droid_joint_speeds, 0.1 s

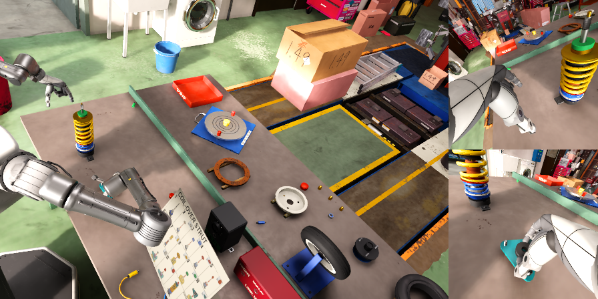R joints 28 72 -57 124 -145 38 -108, 445 -199 830, -6 37 -93, 99 15 0, 21, tips 15 24 122, 18 74 124, 7 48 69, -11 45 61. L joints 72 80 -87 123 66 -32 53, 600 239 1006, -11 -24 -97, -91 41 0, 65, tips 10 4 134, 16 -106 135, 7 -47 80, -11 -43 71. Torso joints 762. Base. Camera -357 -916 2171, 70 21 -68, 46 -86 21

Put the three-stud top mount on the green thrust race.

[0.33, 0.03, 0.13, 0.23, 0.35, 0.38, 0.04, 0.95, 0.000, 0.015, -0.005, 0.000, 0.000, 0.000, 0.000, 0.000, 0.000, 0.000, 0.000, 0.000, 0.00, 0.00, 0.00, 0.00, 0.00, 0.00, 0.00, 0.38, 0.000, 0.000, 0.000, 0.000, 0.000, 0.000, 0.000, 0.000, 0.000, 0.000, 0.000, 0.000, 0.000, 0.000, 0.000, 0.00]
